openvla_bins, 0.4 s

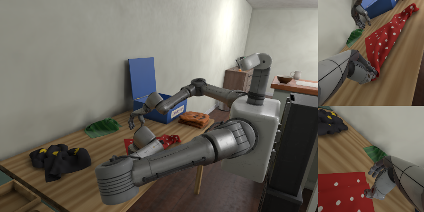R -143 140 1331, -7 95 31, -91 -18 37, 47, tips 13 19 134, 25 82 135, 6 82 135, -11 83 131. L -109 291 1059, -7 95 31, 42 31 -85, 0, tips 18 -49 133, 28 -56 136, 5 -50 135, -11 -52 131. Base. Camera 1426, 7 -95 -31

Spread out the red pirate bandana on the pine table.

111 134 127 128 136 130 115 128 128 128 128 128 128 128 128 128 128 128 128 128 128 128 128 128 128 0 128 128 128 128 128 128 128 128 128 128 128 128 128 128 128
